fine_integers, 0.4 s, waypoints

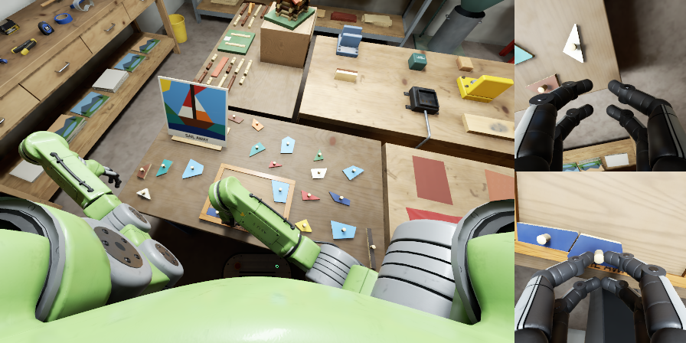R 279 77 67, 1 -1 -100, 1 -100 1, 9, tips 18 -14 146, 18 11 146, -18 8 144, -18 -7 144. L 386 561 110, 0 0 -100, -84 54 0, 18, tips 18 17 146, 18 -17 146, -18 -16 146, -18 16 146. Base. Head 0 62. Camera 96 2 784, 47 0 -88, 0 -100 0
27856,7724,6719,31336,124,83,892,1836,-1357,14572,1842,1135,14550,-1842,764,14382,-1842,-722,14402,38611,56138,11026,-15087,27524,-36,1758,1843,1655,14606,1842,-1703,14620,-1842,-1644,14620,-1842,1645,14620,0,0,0,46,10815

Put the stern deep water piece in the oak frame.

27819,7850,6076,31393,134,-60,0,1836,-957,14472,1842,535,14350,-1842,713,14341,-1842,-703,14372,38608,56183,11003,-15088,27527,-44,1765,1843,1608,14608,1842,-1712,14616,-1842,-1672,14629,-1842,1674,14630,9,0,0,68,10787
